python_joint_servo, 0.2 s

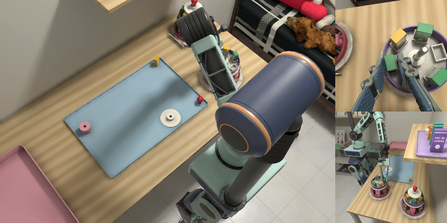R joints 0 45 -36 111 -1 13 58, 453 -354 165, 7 -49 -87, -99 -16 1, 27. Torso joints 441. Base. Camera -136 499 1374, 36 -34 -87, -66 -75 2
arm.servo_j([-0.008, 0.793, -0.630, 1.938, -0.012, 0.229, 1.014])
arm.gripper.move(0.027)
torso.move(0.441)
base.move(0.000, 0.000, 0.000)

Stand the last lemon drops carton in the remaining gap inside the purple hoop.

arm.servo_j([-0.028, 0.753, -0.653, 1.942, -0.015, 0.261, 1.014])
